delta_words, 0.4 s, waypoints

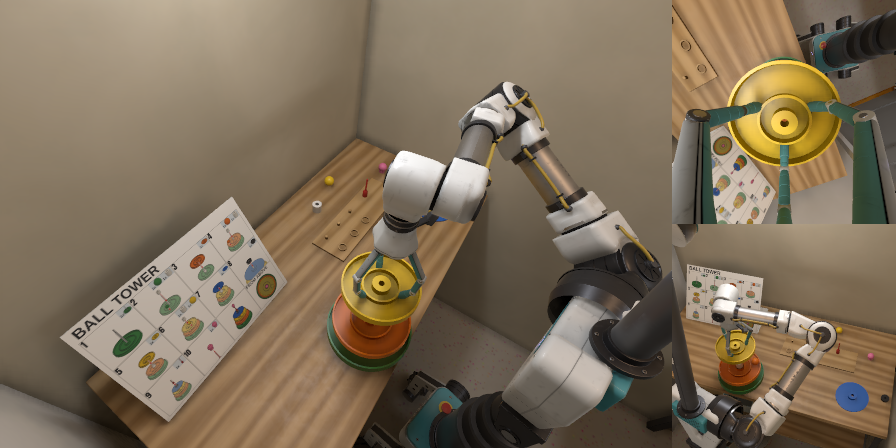R 129 628 372, -1 100 -1, 1 -1 -100, 77, tips 0 -44 199, 39 24 199, -39 24 199. Base. Camera 862, 4 76 65, 100 -5 0

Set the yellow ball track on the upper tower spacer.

R down 47 away 1 tipaway 1 close 15t500522496i470483493m529482493 B500500500
